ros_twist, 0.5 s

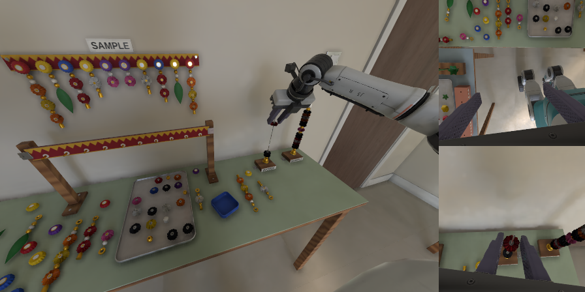R 575 -505 257, 55 -20 -81, -34 -94 0, 34. L 260 267 378, 0 0 -100, 0 -100 0, 128. Head -26 33. Camera 150 -38 512, 75 -36 -55, -43 -90 0

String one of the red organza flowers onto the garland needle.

right_twist: {linear: {x: 0.000, y: -0.001, z: -0.212}, angular: {x: 0.00, y: 0.00, z: 0.00}}
right_gripper: {position: 0.032}
left_twist: {linear: {x: 0.000, y: 0.000, z: 0.000}, angular: {x: 0.00, y: 0.00, z: 0.00}}
left_gripper: {position: 0.128}
head: {pan: 0.00, tilt: 0.00}
